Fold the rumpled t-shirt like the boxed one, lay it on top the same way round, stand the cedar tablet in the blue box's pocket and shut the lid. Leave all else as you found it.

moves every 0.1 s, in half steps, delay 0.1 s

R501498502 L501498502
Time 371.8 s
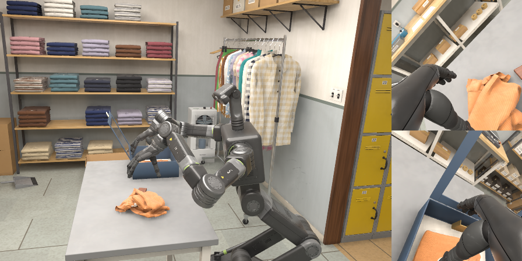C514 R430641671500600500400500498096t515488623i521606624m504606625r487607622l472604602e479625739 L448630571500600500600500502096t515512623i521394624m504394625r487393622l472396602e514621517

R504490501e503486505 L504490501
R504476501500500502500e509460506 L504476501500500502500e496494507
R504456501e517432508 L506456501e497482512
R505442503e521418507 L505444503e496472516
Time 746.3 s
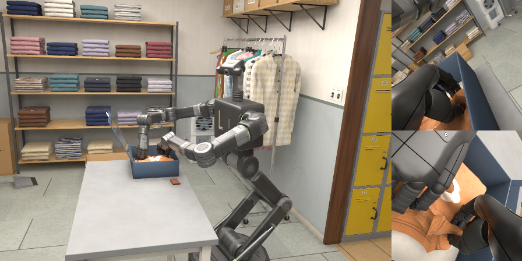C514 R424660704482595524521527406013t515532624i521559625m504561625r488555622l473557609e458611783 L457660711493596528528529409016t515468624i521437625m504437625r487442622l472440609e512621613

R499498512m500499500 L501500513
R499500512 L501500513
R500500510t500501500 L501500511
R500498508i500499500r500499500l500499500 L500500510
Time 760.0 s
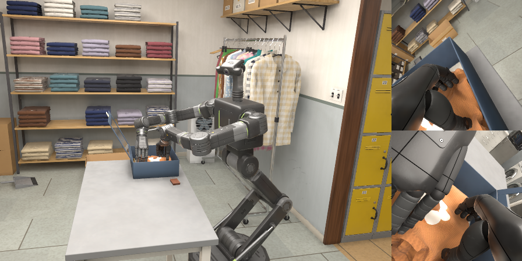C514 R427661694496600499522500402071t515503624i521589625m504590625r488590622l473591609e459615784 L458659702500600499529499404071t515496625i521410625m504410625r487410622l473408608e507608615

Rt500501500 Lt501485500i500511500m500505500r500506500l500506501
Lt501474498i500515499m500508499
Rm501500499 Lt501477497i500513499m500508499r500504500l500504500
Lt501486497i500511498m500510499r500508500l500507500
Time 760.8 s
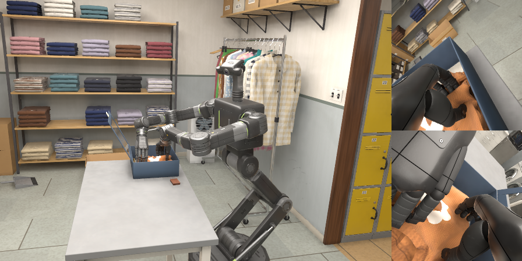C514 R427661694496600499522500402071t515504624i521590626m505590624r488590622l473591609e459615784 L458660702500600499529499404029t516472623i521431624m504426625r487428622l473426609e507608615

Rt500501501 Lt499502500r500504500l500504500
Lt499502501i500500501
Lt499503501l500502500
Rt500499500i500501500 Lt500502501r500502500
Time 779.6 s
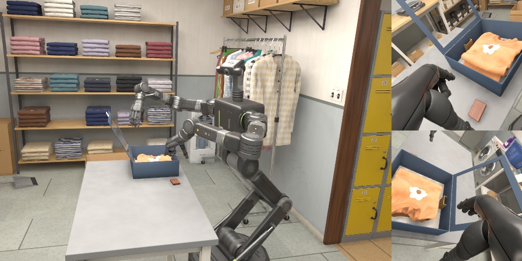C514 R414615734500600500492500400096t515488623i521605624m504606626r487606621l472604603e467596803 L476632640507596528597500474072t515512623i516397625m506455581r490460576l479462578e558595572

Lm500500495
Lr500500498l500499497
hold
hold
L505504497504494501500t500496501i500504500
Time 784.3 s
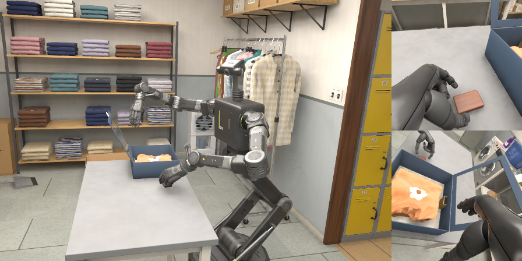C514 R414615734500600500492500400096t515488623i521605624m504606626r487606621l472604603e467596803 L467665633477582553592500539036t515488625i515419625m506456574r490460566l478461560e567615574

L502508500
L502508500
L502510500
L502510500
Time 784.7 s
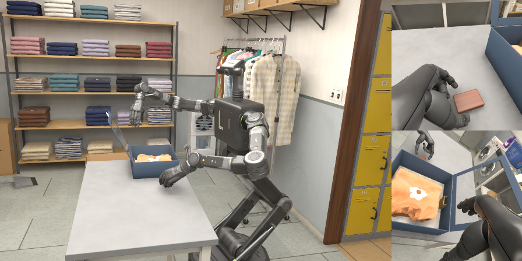C514 R414615734500600500492500400096t515488623i521605624m504606626r487606621l472604603e467596803 L467666633477582553592500539036t515488625i515419625m506456574r490460566l478461560e567616574

L502510500
L500508500
L502508500
L502506500
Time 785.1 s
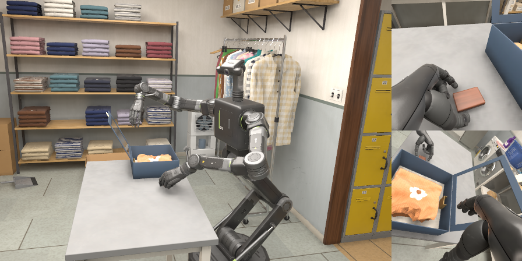C514 R414615733500600500492500400096t515488623i521605624m504606626r487606621l472604603e467596803 L467668633477582553592500539036t515488625i515419625m506456574r490460566l478461560e566617575

hold
hold
Lt500495500i500505500
L502498500
Li500505500
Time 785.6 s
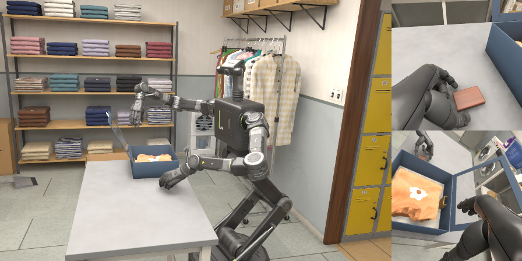C514 R414615733500600500492500400096t515488623i521605624m504606626r487606621l472604603e467596803 L467669633477582553592500539035t516488625i515419625m506456574r490460566l478461560e566618575

Lt499496500i500505500
L500498500502500500500t499496500i500505500
Lt499496500i500505500
Lt500496500i500505500
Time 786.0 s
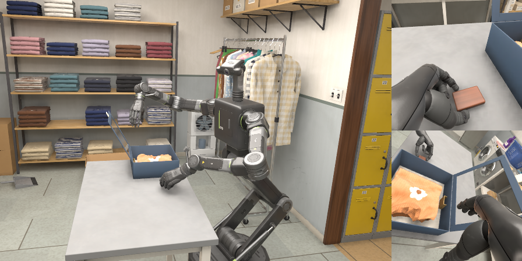C514 R414615734500600500492500400096t515488623i521605624m504606626r487606621l472604603e467596803 L467669633477581553592500539026t515483625i515426626m506457574r490460566l478461560e566618575

Lt500495500i500506500
Lt500497499i500503499l501500499
Lt500493498i501507498m500500499r500499498l501500498
Lt500489497i501511497m500500497r500500497l501500497
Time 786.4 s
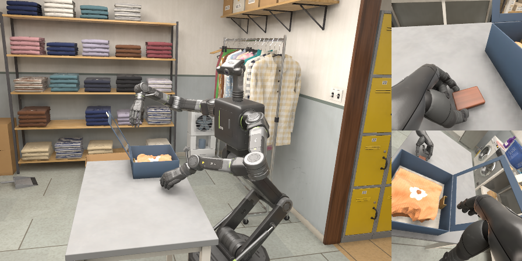C514 R414615734500600500492500400096t515488623i521605624m504606626r487606621l472604603e467596803 L467669633477581554592500539023t515481625i515429626m506457574r490460566l479461560e566618575

Lt500492499i501507499r500500497
Lt500495499i500505499m500500497r500500497l501500497
L502492499m500500497r500500497
L502482499m500500497r500500497l500500498
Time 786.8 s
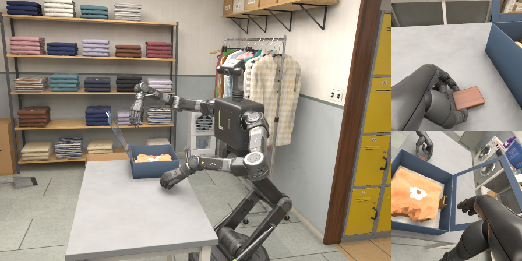C514 R414615733500600500492500400096t515488623i521605624m504606626r487606621l472604603e467596803 L467669633477581554592500539023t515480624i515429625m506456570r490460562l479461556e566618575

L502472499m500500497r500499498l500499498
L502466500
L502462500
L502460500498504501500t501494500m500499499r500499499l500499499
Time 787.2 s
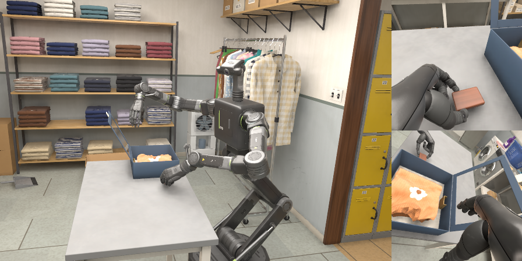C514 R414615733500600500492500400096t515488623i521605624m504606626r487606621l472604603e467596803 L467664633477581554592500539023t515480624i515429625m506456567r490459560l479460554e567616574

L500458500497508503500
L500456500497510503500
L498458500497510503500
L498460500497510503500e496472493
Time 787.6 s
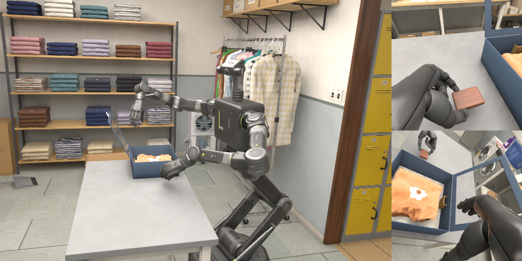C514 R414615733500600500492500400096t515488623i521605624m504606626r487606621l472604603e467596803 L467657633478582553594502535023t515480624i515429625m506456566r490459559l479459553e566612573

L496464499497508503500
L499466498497506503500
L500474498498506501500
L500484498500504502500
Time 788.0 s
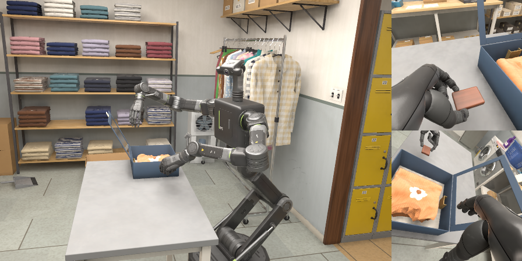C514 R414615733500600500492500400096t515488623i521605624m504606626r487606621l472604603e467596803 L466650633479583553595505530023t515480625i515429625m506456566r490459559l479459553e566608572

L500494500
hold
hold
L499486504495504503500
L494474507488508507500
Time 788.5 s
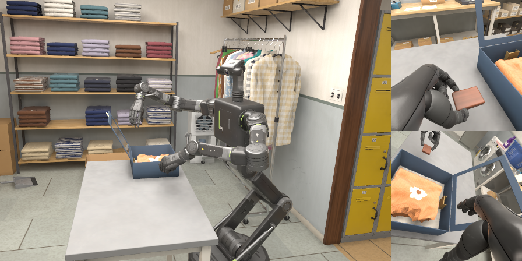C514 R414615733500600500492500400096t515488623i521605624m504606626r487606621l472604603e467596803 L466649633480582553596505529023t515480625i515429625m506456566r490459559l479459553e566607572

L489462512483512510500
L486460513481514510500
L486460513481516510500t499494499
L486460515481516510500
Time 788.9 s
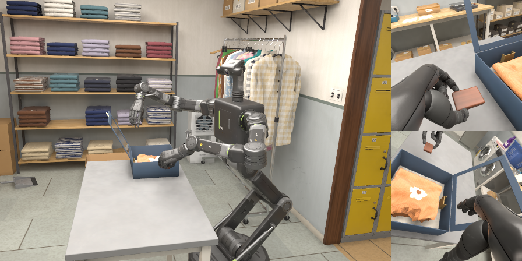C514 R414615733500600500492500400096t515488623i521605624m504606626r487606621l472604603e467596803 L464644635479586546597512521023t515480625i515429625m506456566r490459559l479459553e563605572

L486460515481516512500
L485460517479518511500
L485462521478518513500
L482466522478518513500e468476506
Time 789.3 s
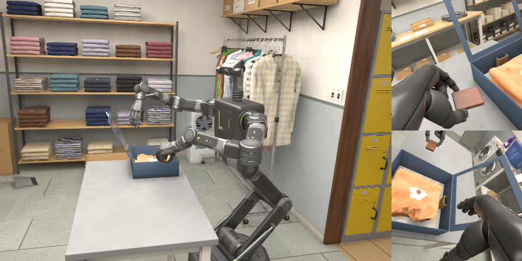C514 R414615733500600500492500400096t515488623i521605624m504606626r487606621l472604603e467596803 L460637637477590537597521508023t514480624i515429625m506456566r490459559l479459553e558601573

L482470524478518513500
L480472524476520513500
L479480526476520513500
L479486526476520515500
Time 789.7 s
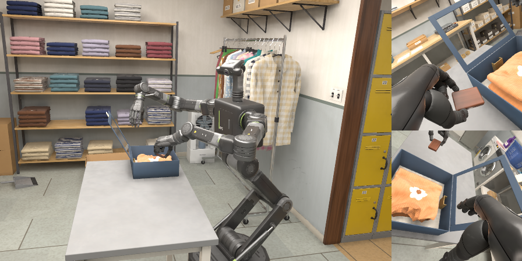C514 R414615734500600500492500400096t515488623i521605624m504606626r487606621l472604603e467596803 L456631641474593526595529492023t514480624i515429625m506456566r490459559l479459553e551597574

L478490530476520515500
L477490534474520514500
L475490535474520514500
L472490538473522516500
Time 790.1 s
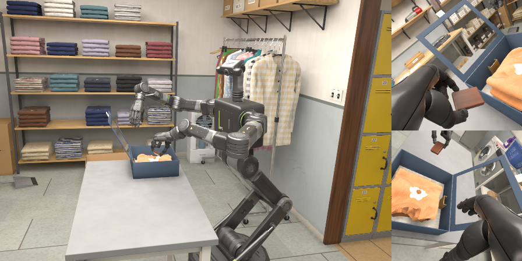C514 R414615733500600500492500400096t515488623i521605624m504606626r487606621l472604603e467596803 L451629647468594515590535474023t514480624i515429625m506456566r490459559l479459553e544596577

L471492540473522516500
L473492543474522514500t501494499
L471492542474520514500
L471494544476522515500e453482532
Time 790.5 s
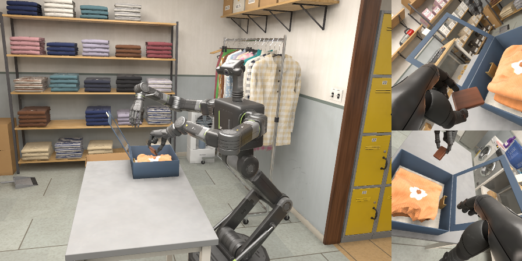C514 R414615734500600500492500400096t515488623i521605624m504606626r487606621l472604603e467596803 L445628654460592503582537455023t514480624i515429625m506456566r490459559l479459553e535594581

L470496546473522516500
L471496544473522516500
L472496545474520514500
L471496542476520515500
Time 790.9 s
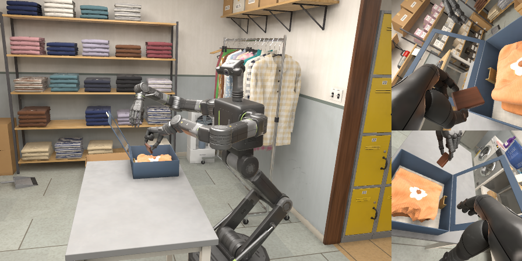C514 R414615734500600500492500400096t515488623i521605624m504606626r487606621l472604603e467596803 L438627663451587494570535438023t515480624i515429625m506456566r490459559l479459553e527591587

L473498543476522515500
L473500541476522515500t501494499i501506499
L472502545474520514500t501495499i501505499r500499499
L472504547474520514500e463486542
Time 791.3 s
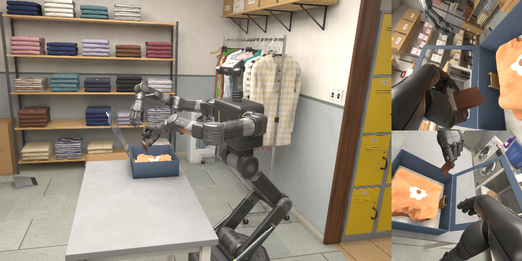C514 R414615734500600500492500400096t515488623i521605624m504606626r487606621l472604603e467596803 L432627671442580487557529423023t515480624i515429625m506456566r490459559l479459553e519588594

L472508549476520515500e461486548
L472512547476520515500
L474514545478520513500
L476516539478518513500
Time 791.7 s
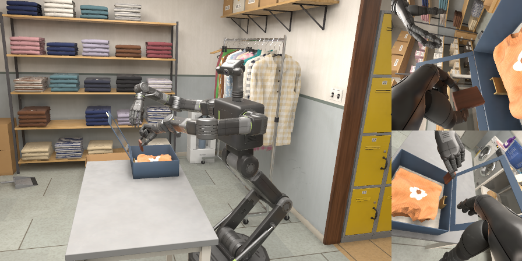C514 R414615734500600500492500400096t515488623i521605624m504606626r487606621l472604603e467596803 L426628680433572482544520413023t515480624i515429625m506456566r490458558l479459553e512586603

L477518534478518513500
L479520528478518513500
L481520520481516512500
L482520514483514510500
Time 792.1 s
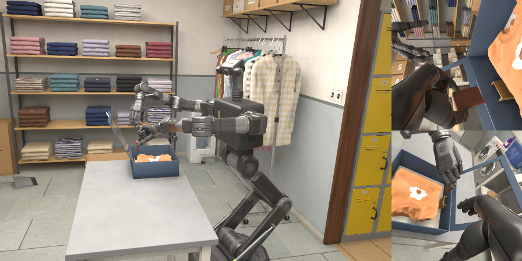C514 R414615734500600500492500400096t515488623i521605624m504606626r487606621l472604603e467596803 L420632687425563481532509406023t515480624i515429625m506456566r490458558l479459553e507586610

L484526508
L484532504495504503500
L487540503
L489540501
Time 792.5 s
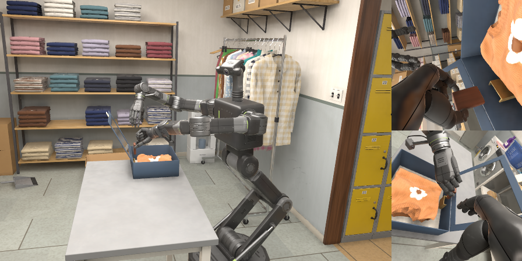C514 R414615734500600500492500400096t515488623i521605624m504606626r487606621l472604603e467596803 L416637689421558481525503403023t515480624i515429625m506456566r490458558l479459553e505588614

L494528499
hold
hold
hold
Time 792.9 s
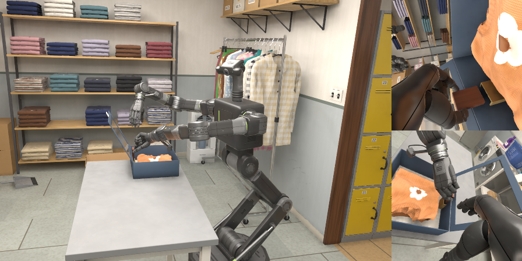C514 R414615734500600500492500400096t515488623i521605624m504606626r487606621l472604603e467596803 L414643689421558481525503403023t515480624i515429625m506456566r490458558l479459553e504593616

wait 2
L500500498
L500504498
L500506498
L502508499
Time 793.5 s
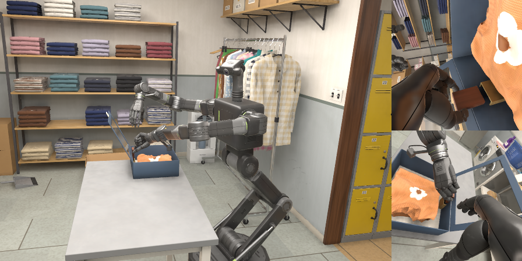C514 R414615734500600500492500400096t515488623i521605624m504606626r487606621l472604603e467596803 L414644689421558481525503403023t515480624i515429625m506456566r490458558l479459553e504593616

L502506499
L502508500
L502506499
L502508499
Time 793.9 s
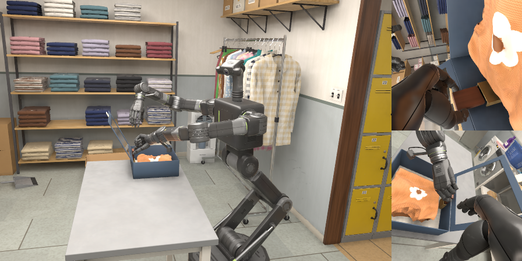C514 R414615734500600500492500400096t515488623i521605624m504606626r487606621l472604603e467596803 L414645689421558481525503403023t515480624i515429625m506456566r490458558l479459553e504595616

L502510499
L502512500
L502494500t501492499i501507499
Lm500500499r499500499l500500499
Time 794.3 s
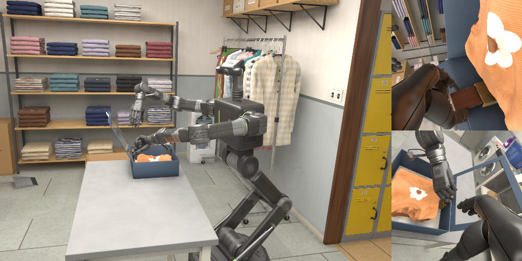C514 R414615734500600500492500400096t515488623i521605624m504606626r487606621l472604603e467596803 L414648689421558481525503403023t515481624i515429625m506456566r490458558l479459553e504597616

Lm500500498
hold
hold
hold
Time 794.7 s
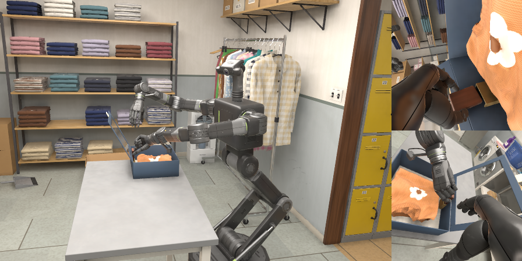C514 R414615734500600500492500400096t515488623i521605624m504606626r487606621l472604603e467596803 L414646689421558481525503403023t515480624i515429625m506456564r490458558l478459552e504596616

L502498499t500494499i500505499
L503500497m500500501
L503502497r500500501l501500501
L503502495
L503502495498500500500
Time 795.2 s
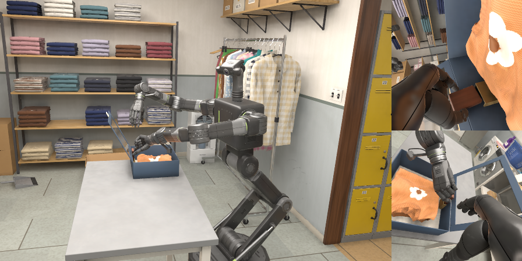C514 R414615734500600500492500400096t515488623i521605624m504606626r487606621l472604603e467596803 L414647689421558481525503403023t515480624i515429625m506456565r490458558l478459552e504596616

L503500495
L503500497
L504502499498500501500
L504506499496500501500
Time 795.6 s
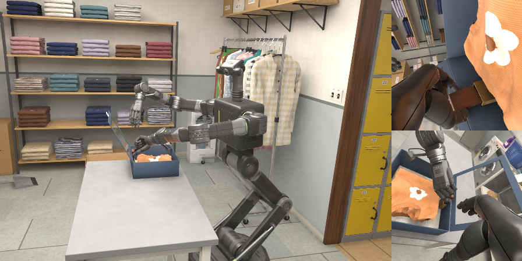C514 R414615734500600500492500400096t515488623i521605624m504606626r487606621l472604603e467596803 L414647688421558481525502403023t515480624i515429625m506456565r490458559l479459553e505596616

L502508500494500501500
L501508502494500501500
L501508502494500501500
L503510503494500499500
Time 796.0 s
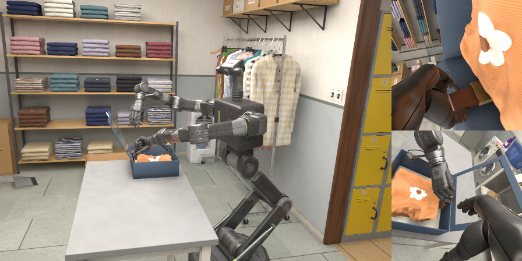C514 R414615734500600500492500400096t515488623i521605624m504606626r487606621l472604603e467596803 L414649688421557479525498403023t515480624i515429625m506456565r490458559l479459553e504596617

L503510503494500499500
L503510503
L501510502496500501500
L502510500496500501500
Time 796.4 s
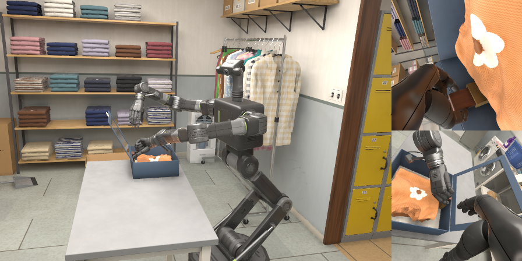C514 R414615734500600500492500400096t515488623i521605624m504606626r487606621l472604603e467596803 L414651689421557477525495403023t515480624i515429625m506456565r490458559l479459553e503596618

L502508500
L502508499
L502508499
L502506499
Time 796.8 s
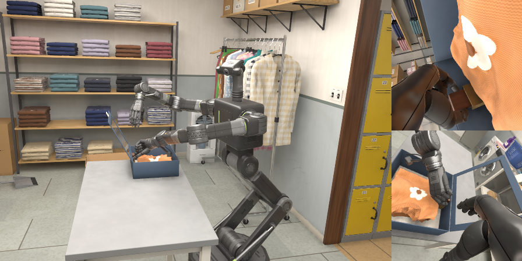C514 R414615734500600500492500400096t515488623i521605624m504606626r487606621l472604603e467596803 L414654689421556475525493403023t515480624i515429625m506456565r490458559l479459553e503598619

L504504501
L504502501
hold
L502498499t501494499i501506499m500500501
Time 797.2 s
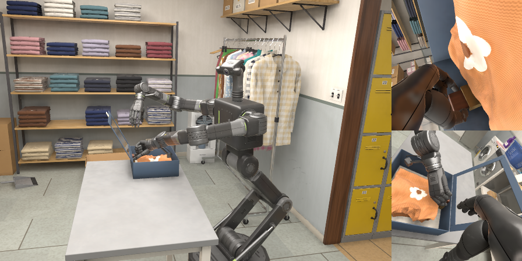C514 R414615734500600500492500400096t515488623i521605624m504606626r487606621l472604603e467596803 L414655689421556475525493403023t514480624i514429625m506456565r490458559l479459553e503599619

Lt502493499i502507499
Lm501500500r500500499
Lm500500499l500500499
L502498499
hold
Lt501494499i500505499
L502498499t500498500i500502500
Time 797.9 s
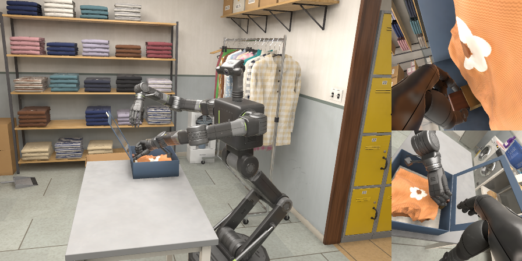C514 R414615734500600500492500400096t515488623i521605624m504606626r487606621l472604603e467596803 L414655689421556475525493403023t515480624i515429625m506456565r490458558l478459552e503599619

L502496499t500501500i500499500
Lt500501500
L504496499t500502500i500498500
Lt500502500i500498500
